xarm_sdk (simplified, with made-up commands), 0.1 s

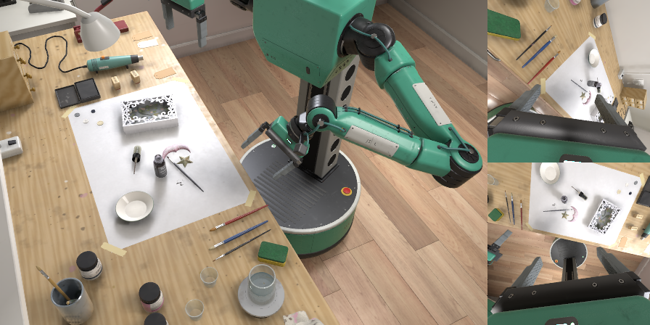R 493 -89 1232, 0 0 -100, 0 -100 0, 110. L 528 207 991, 49 -46 -74, 19 -78 60, 110. Camera 1183 724 1915, -50 -44 -75, -67 75 0
right.set_servo_cartesian([492.9, -89.3, 1231.7, 179.9, 0.1, 0.0])
right.set_gripper_position(850)
left.set_servo_cartesian([528.5, 207.5, 990.7, 140.9, -17.3, 27.0])
left.set_gripper_position(850)

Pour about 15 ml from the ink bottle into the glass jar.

right.set_servo_cartesian([493.1, -89.3, 1231.8, 180.0, 0.1, 0.0])
left.set_servo_cartesian([526.0, 183.4, 997.5, 140.7, -22.2, 20.7])
